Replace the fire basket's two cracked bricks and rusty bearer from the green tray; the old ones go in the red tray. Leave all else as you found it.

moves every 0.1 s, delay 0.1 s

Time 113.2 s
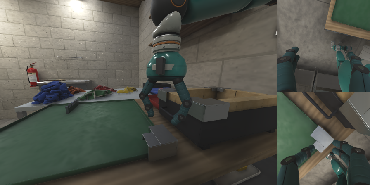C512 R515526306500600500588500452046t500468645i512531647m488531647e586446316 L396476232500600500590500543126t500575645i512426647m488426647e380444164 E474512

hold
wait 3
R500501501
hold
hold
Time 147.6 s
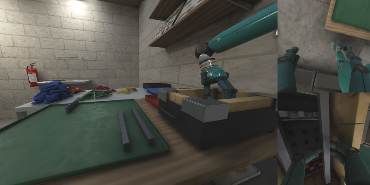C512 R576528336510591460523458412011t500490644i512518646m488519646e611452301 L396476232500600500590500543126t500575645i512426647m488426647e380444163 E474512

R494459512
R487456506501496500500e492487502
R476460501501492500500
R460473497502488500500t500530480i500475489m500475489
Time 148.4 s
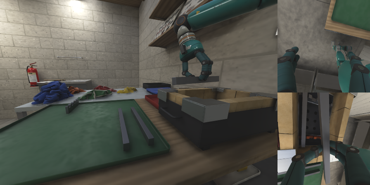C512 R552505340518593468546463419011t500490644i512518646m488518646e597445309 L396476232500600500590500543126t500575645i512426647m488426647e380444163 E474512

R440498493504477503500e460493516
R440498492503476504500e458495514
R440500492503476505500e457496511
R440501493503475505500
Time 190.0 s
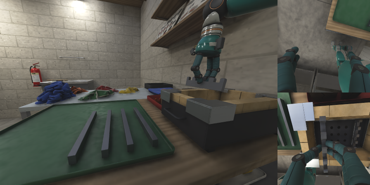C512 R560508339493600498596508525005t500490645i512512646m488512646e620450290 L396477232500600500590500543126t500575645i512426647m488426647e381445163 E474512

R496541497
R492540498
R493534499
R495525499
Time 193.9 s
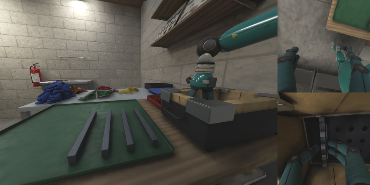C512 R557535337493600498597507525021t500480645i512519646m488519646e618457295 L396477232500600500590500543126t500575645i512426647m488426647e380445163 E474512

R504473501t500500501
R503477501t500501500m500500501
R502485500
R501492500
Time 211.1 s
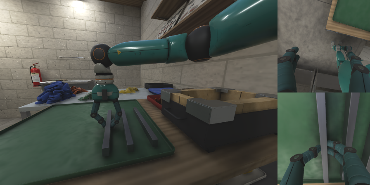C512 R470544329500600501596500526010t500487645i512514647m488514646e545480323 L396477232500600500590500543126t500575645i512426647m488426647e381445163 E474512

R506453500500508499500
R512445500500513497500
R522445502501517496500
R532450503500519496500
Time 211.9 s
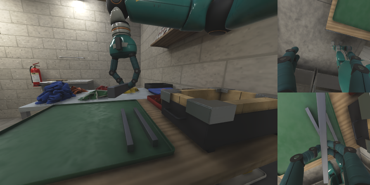C512 R491507331508600499598492483010t500487645i512514647m488514646e560460324 L396477232500600500590500543126t500575645i512426647m488426647e381445163 E474512

R559485506498526495500e547484488
R559490506497526495500e546491486
R561495506496525495500
R560495506496525495500
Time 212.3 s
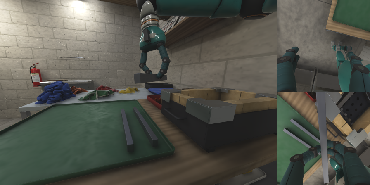C512 R517501333513599492584485448010t500487645i512514647m488514646e581452319 L396477232500600500590500543126t500575645i512426647m488426647e381445163 E474512

R560497506496524496500
R560499506496523497500
R561501507497523497500t500531481i500471485
R561503506496521497500
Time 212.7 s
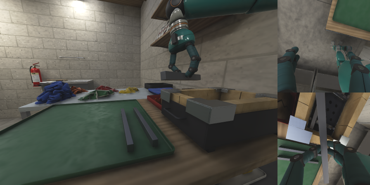C512 R544500336513597481558477422010t500487645i512514647m488514646e600452309 L396477232500600500590500543126t500575645i512426647m488426647e381445163 E474512

R560507506496519497500
R557512506496517498500
R542525504496513498500
R526538500495509497500
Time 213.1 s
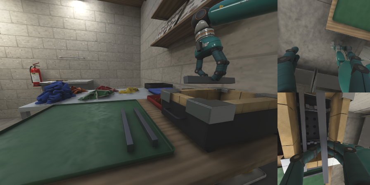C512 R570505339508596472532470410010t500487645i512514647m488514646e613452299 L396477232500600500590500543126t500575645i512426647m488426647e380445163 E474512

R512541496494504498500
R505537493495501498500
R503527490
R503516490
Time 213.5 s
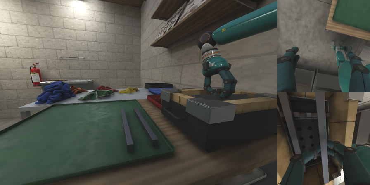C512 R577522337509593463523462410010t500486645i512514647m488514646e615455298 L396477232500600500590500543126t500575645i512426647m488426647e381445163 E474512

R502507494500500500500
R500501498
hold
hold
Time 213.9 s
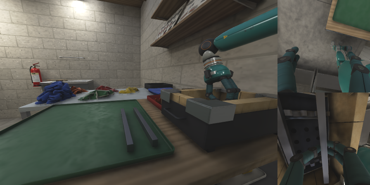C512 R578528335509592463523462411010t500486645i512514647m488514646e616456298 L396477232500600500590500543126t500575645i512426647m488426647e380445163 E474512

R503503495501500498500
R505509491501500496500
R504511492
R501509497
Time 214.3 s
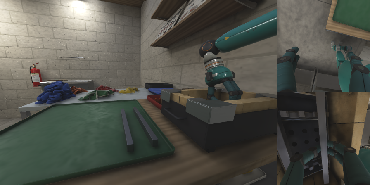C512 R580530333512592463522462410010t500486645i512514647m488514646e616456297 L396477232500600500590500543126t500575645i512426647m488426647e380445163 E474512

R500508499
R500507499
Re497497502
R499501501
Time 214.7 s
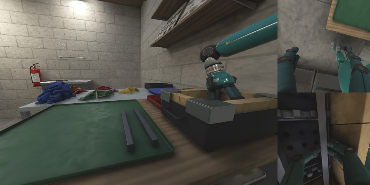C512 R580535331512592463522461410010t500487645i512514647m488514646e617457297 L396477232500600500590500543126t500575645i512426647m488426647e380445163 E474512

hold
hold
R499499502t500524487i500477489m500480491
Rt500509497i500492497m500493498
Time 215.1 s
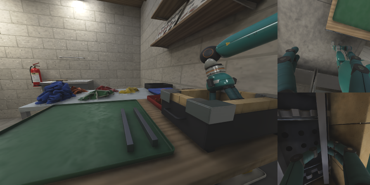C512 R580535331512592463522461410010t500487645i512514647m488514646e616456297 L396477232500600500590500543126t500575645i512426647m488426647e380445163 E474512

R499498502t500499500i500501500m500501500
R499497502t500498500i500502500m500502500
R499497502t500497499i500502499m500502499
R499497502t500496499i500502499m500502499
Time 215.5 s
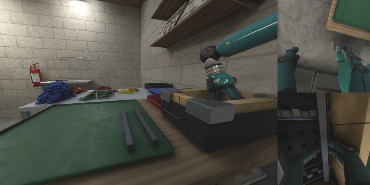C512 R580535331512592463522462410016t500485645i512518648m488518647e616456297 L396477232500600500590500543126t500575645i512426647m488426647e381445163 E474512

R499492503t500495500i500504499m500504499
R498484505t500496501m500504500
R498474508t500497501i500502500m500502500
R496465511500499500500
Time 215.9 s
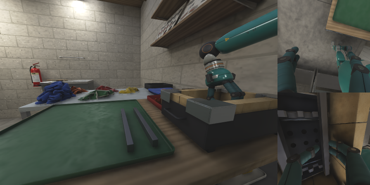C512 R580530333512592464522462410024t500480645i512521646m488522646e616455297 L396477232500600500590500543126t500575645i512426647m488426647e381445163 E474512

R489457511501496500500m500499500
R479454508502491501500t500499500
R461466503503485501500
R445480499504479502500
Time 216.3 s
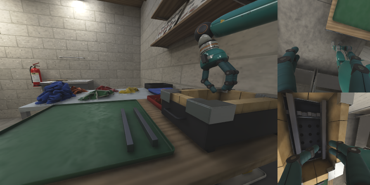C512 R573511337514594468531465412026t500478645i512521647m488521646e614453299 L396477232500600500590500543126t500575645i512426647m488426647e380445163 E474512

R438491498505475503500
R437497497505473504500
R436500497505470506500e464502525
R438502497505470506500e463501522
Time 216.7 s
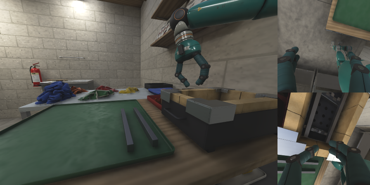C512 R546508336520596482565473429026t500478645i512521647m488521646e601454309 L396477232500600500590500543126t500575645i512426647m488426647e381445163 E474512

R437503497504469507500e460503521
R439505498503469508500
R439509498502469508500
R441513498502470508500
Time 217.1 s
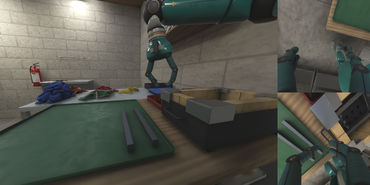C512 R518509335515599496593484466026t500478645i512521647m488521646e584455319 L396477232500600500590500543126t500575645i512426647m488426647e381445163 E474512

R442519499501471508500
R446525499500473507500
R456534499500477506500
R466541499499480506500
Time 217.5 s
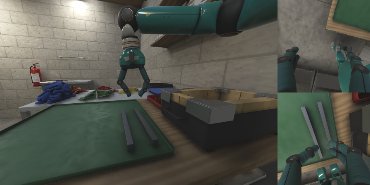C512 R493519334505600501599495509026t500478645i512521647m488521646e566462324 L396477232500600500590500543126t500575645i512426647m488426647e381445163 E474512

R481536500499486505500
R493524501500493503500
R499512500500497501500
R500504500
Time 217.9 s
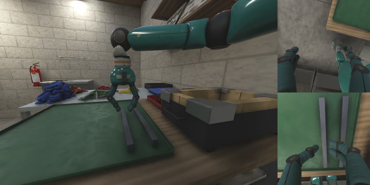C512 R485532334500600500596500527026t500478645i512521647m488521646e559471325 L396477232500600500590500543126t500575645i512426647m488426647e380445163 E474512

hold
R501501500
R501502500t500499500i500501500m500501500
R501508500e501500500
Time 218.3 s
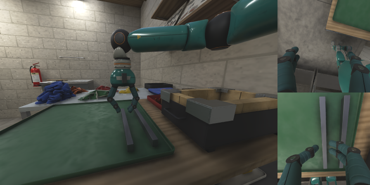C512 R485533334500600500596500527026t500478645i512521647m488521646e559471325 L396477232500600500590500543126t500575645i512426647m488426647e381445163 E474512

R501515499500501500500t500499500
R501522498
R501526498
R501521500
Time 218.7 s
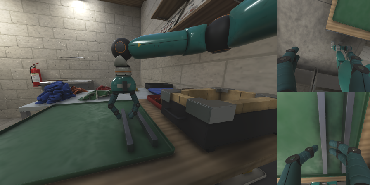C512 R485540334500600500596500526028t500477645i512522647m488522646e559474325 L396477232500600500590500543126t500575645i512426647m488426647e381445163 E474512

R501513500
R500506500
hold
hold
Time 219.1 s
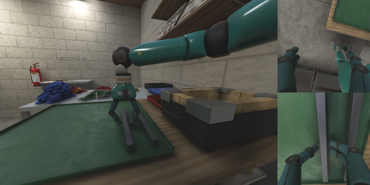C512 R485545334500600500596500526028t500477645i512522647m488522646e559477325 L396477232500600500590500543126t500575645i512426647m488426647e381445163 E474512

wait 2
Rt500505500i500495500m500496500
hold
Rt500505500i500495500
Rt500505500i500495500m500496500
Rt500505500i500495500m500496500
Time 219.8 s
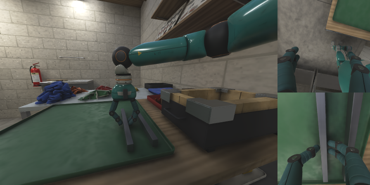C512 R485545334500600500596500526019t500482645i512518647m488518646e559477325 L396477232500600500590500543126t500575645i512426647m488426647e381445163 E474512

Rt500502500i500495500m500496500
Rt500499500i500499500m500496501
Rt500507497i500494498m500496499
Rt500521490i500485493m500487494
Rt500532482i500476488m500478489
Rt500534479i500473486m500476487
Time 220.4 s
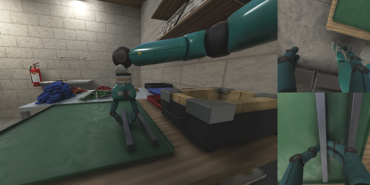C512 R486545334500600500596500526011t500485645i512514646m488514646e559477325 L396477232500600500590500543126t500575645i512426647m488426647e381445163 E474512

Rt500533480
hold
Rm500476488
hold
R500497500
R500491500
R500481500500501501500
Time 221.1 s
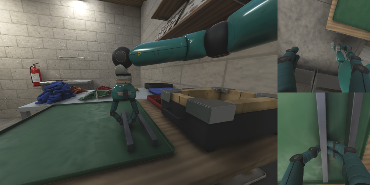C512 R486545334500600500596500526010t500486645i512514646m488514646e559477325 L396477232500600500590500543126t500575645i512426647m488426647e381445163 E474512

R500471500500502501500
R502458500500506500500
R506448500500512500500
R514443502500517501500
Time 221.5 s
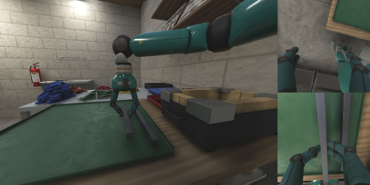C512 R486534334500600500598500522010t500486645i512514646m488514646e561472325 L396476232500600500590500543126t500575645i512426647m488426647e381445163 E474512

R525445502500520501500
R535450503500523501500
R544457503500524501500e541475488
R550466504500525500500e546479484
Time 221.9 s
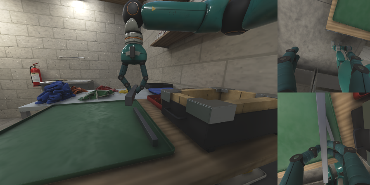C512 R497511335498600501600502492010t500486645i512514646m488514646e572460323 L396477232500600500590500543126t500575645i512426647m488426647e381445163 E474512

R554473505500527500500e549484480
R558481505500528501500e549488476
R559485505500527501500t500531481m500475487e548491473
R560489505500527500500e547492468
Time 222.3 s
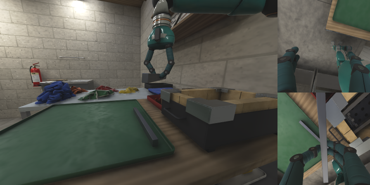C512 R520500337497600502588504453010t500486645i512514646m488514646e593453314 L396477232500600500590500543126t500575645i512426647m488426647e381445163 E474512

R560494505500527500500e541491466
R560496506501526500500
R559498506501525500500
R559505505500523500500
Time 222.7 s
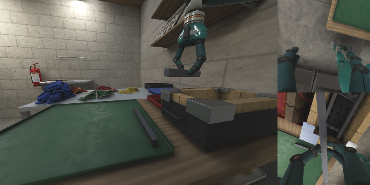C512 R547497340496600504562505421010t500486645i512514646m488514646e612449299 L396477232500600500590500543126t500575645i512426647m488426647e381445163 E474512

R557511505501521500500
R548522504501518500500
R532535504501514500500
R517543505501509500500
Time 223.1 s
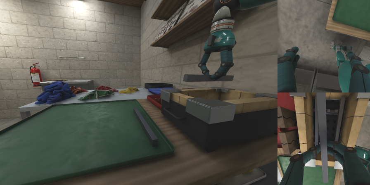C512 R571504342497600506533506406010t500486645i512514646m488514646e623447283 L396477232500600500590500543126t500575645i512426647m488426647e380445163 E474512

R506543506
R500535506
R499525505
R499514503501500500500
